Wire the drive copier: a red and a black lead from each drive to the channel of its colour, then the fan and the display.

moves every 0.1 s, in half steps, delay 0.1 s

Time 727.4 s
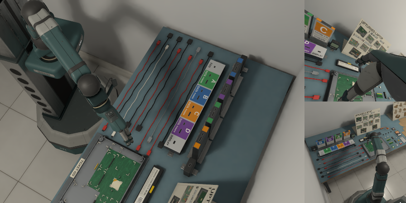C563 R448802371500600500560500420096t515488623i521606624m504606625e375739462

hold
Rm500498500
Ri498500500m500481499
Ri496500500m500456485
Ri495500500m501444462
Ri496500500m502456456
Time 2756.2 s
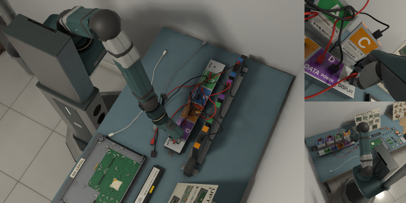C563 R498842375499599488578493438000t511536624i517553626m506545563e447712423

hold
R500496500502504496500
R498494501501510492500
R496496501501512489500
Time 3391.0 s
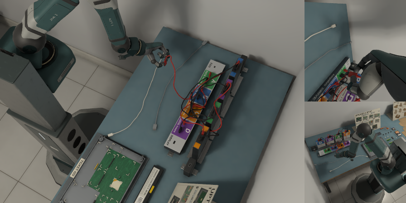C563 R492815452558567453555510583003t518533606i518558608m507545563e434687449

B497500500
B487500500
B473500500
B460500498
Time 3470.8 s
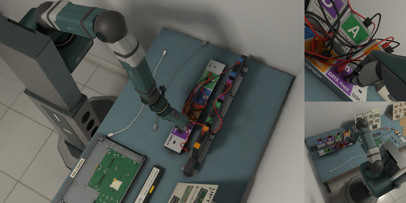C563 R504842387504599488588490454000t516536626i516553626m506545563e452709419

hold
R500502500
hold
hold
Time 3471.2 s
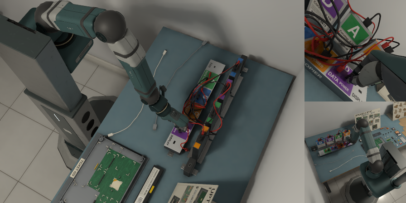C563 R504842387504599488588490454000t516536626i516553626m506545563e452709419

hold
R502504499
R503506500
R503508500
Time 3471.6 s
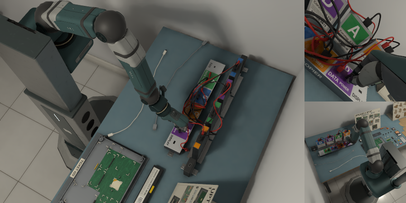C563 R504843387504599488588490454000t516536626i516553626m506545563e452709419

hold
hold
hold
R502506499
R500506500
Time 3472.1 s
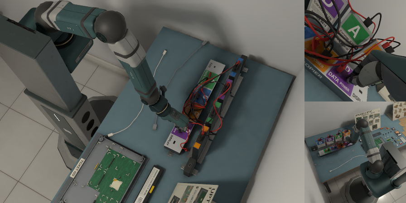C563 R505843387504599488588490454000t516536626i516553626m506545563e452709419

R498506501
R500506500
hold
hold
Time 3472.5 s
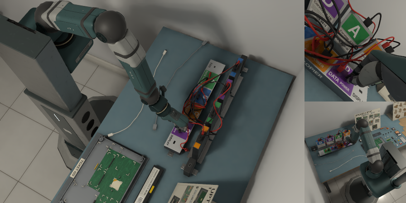C563 R504843387505599488588490454000t516536626i516553626m506545563e452709419

R502502499
R500498500
R498498501
R498498501
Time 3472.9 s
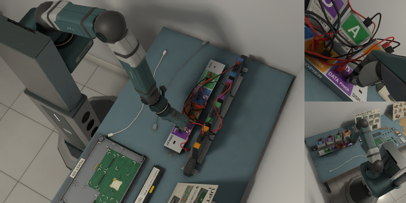C563 R504842387504599488588490454000t516536626i516553626m506545563e452709419

R498500501
hold
R500502500
hold
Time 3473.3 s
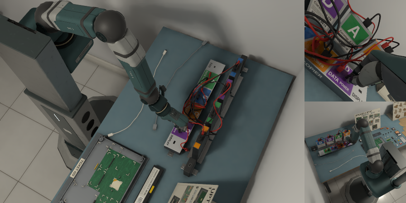C563 R504842387504599488588490454000t516536626i516553626m506545563e452709419

hold
R498502501
R497504500
R499506498
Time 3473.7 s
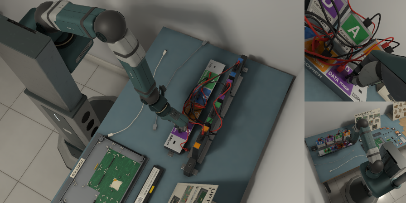C563 R504842387505599488588490454000t516536626i516553626m506545563e452709419

R500508500
hold
hold
hold
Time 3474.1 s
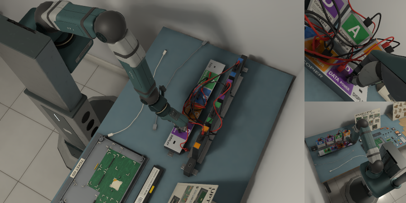C563 R504843387505599488588490454000t516536626i516553626m506545563e452709419

hold
R502506499
R500506500
R496506501
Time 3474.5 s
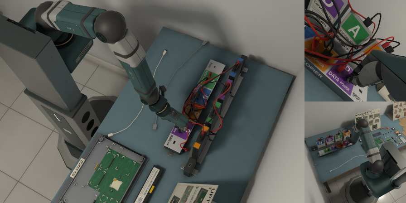C563 R504843387505599488588490454000t516536626i516553626m506545563e452709419

R497506500
R500506500
hold
hold
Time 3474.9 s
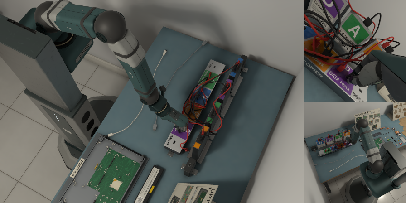C563 R504843387505599488588490454000t516536626i516553626m506545563e452709419

R500502500
R500498500
R500498500
R503498500
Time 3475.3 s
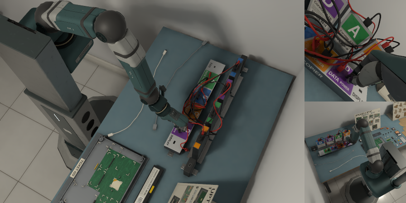C563 R504842387504599488588490453000t516536626i516553626m506545563e452709419

hold
hold
R500502500
hold
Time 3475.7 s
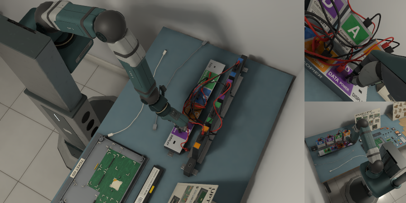C563 R504842387504599488588490454000t516536626i516553626m506545563e452709419

hold
hold
R503504500
R503506500
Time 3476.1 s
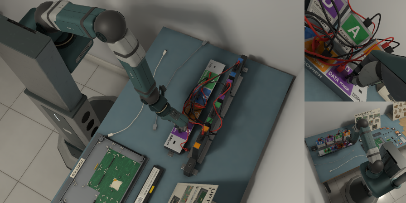C563 R504843387504599488588490454000t516536626i516553626m506545563e452709419

R500508500
R500506500
hold
hold
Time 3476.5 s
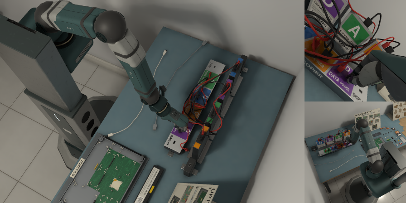C563 R504843387505599488588490454000t516536626i516553626m506545563e452709419

R503506500
hold
R500506500
R498506501
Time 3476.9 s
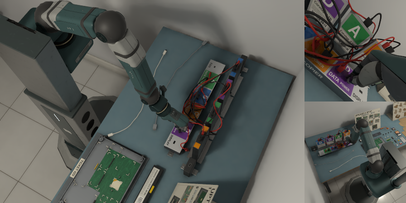C563 R504843387505599488588490454000t516536626i516553626m506545563e452709419

hold
R500506500
hold
hold
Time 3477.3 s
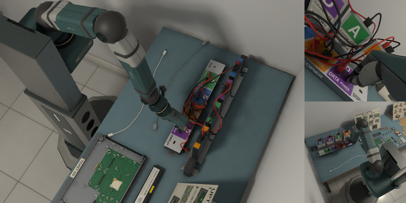C563 R504843387505599488588490454000t516536626i516553626m506545563e452709419

R500502500
R500498500
R502496499
R500498497
hold
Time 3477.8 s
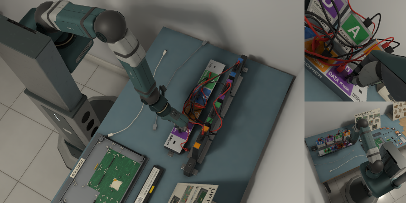C563 R504842387504599488588491454000t516536626i516553626m506545563e452709419

R499502498
hold
hold
R502502499
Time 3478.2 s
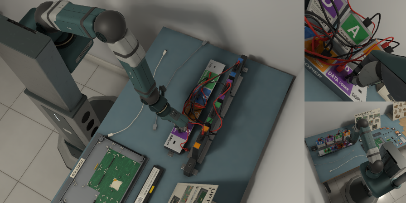C563 R504842387504599488588490453000t516536626i516553626m506545563e452709419

R502504499
R502506499
R502508499
hold
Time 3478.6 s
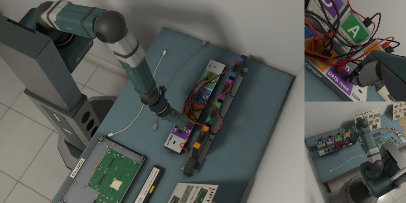C563 R504843387504599488588490453000t516536626i516553626m506545563e452709418

hold
R500502500
R500498500
hold
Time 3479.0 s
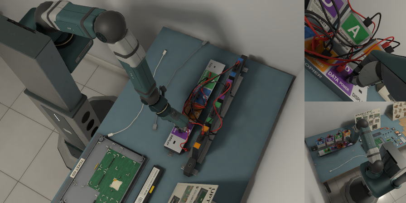C563 R504843387504599488588490453000t516536626i516553626m506545563e452709419

R501498502
hold
R503502500
hold
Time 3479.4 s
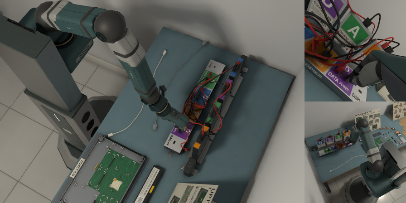C563 R504842387504599488588490454000t516536626i516553626m506545563e452709419

hold
R500502500
R500504500
R500506500
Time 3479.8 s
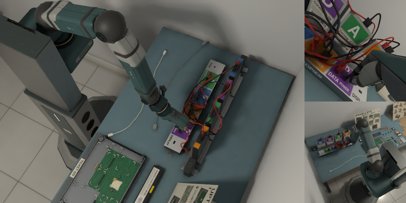C563 R504842387504599488588490454000t516536626i516553626m506545563e452709419

R503508500
hold
R500506500
hold
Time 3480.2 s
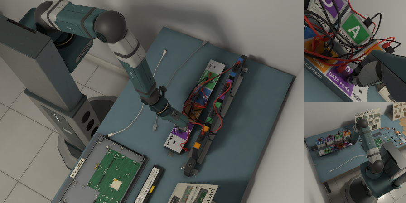C563 R505843387505599488588490454000t516536626i516553626m506545563e452709419

hold
R502506499
hold
R500506500
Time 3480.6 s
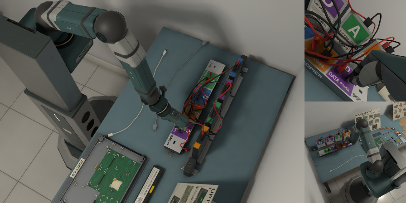C563 R505843387505599488588490454000t516536626i516553626m506545563e452709419

R498506501
hold
R500506500
hold
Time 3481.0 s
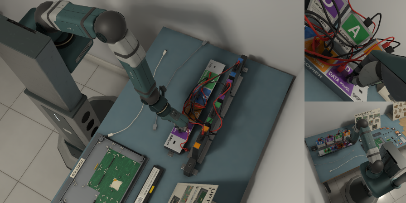C563 R504843387505599488588490454000t516536626i516553626m506545563e452709419

hold
R500502500
R500498500
R500496500
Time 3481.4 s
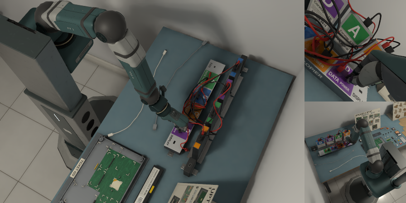C563 R504843387504599488588490454000t516536626i516553626m506545563e452709419

R498498501
hold
R498502501
R500502500
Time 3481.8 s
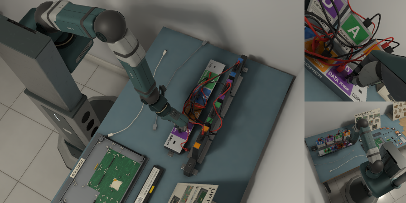C563 R504842387505599488588490454000t516536626i516553626m506545563e452709419

R500502500
hold
hold
hold
R500504500
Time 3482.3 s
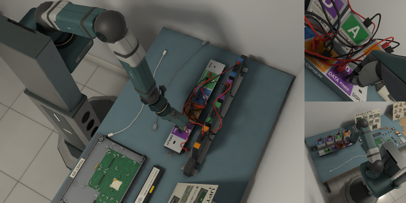C563 R504842387504599488588490454000t516536626i516553626m506545563e452709419

R498506501
R498508501
hold
hold
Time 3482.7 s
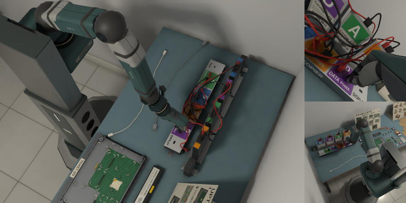C563 R504843387505599488588490454000t516536626i516553626m506545563e452709419

R503506500
hold
R498506501
R497506503
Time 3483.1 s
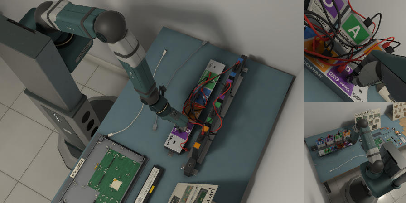C563 R504843387505599488588490454000t516536626i516553626m506545563e452709419

R498506501
R500506500
hold
hold
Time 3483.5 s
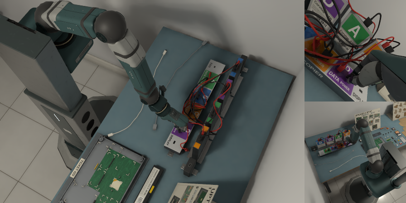C563 R504843387505599488588490454000t516536626i516553626m506545563e452709419

R500502500
R500498500
R502496499
R503498497
R503500497
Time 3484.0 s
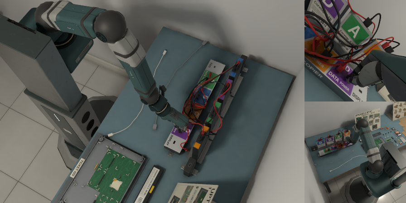C563 R504842387504599488588490454000t516536626i516553626m506545563e452709419

R502502499
R502502499
hold
hold
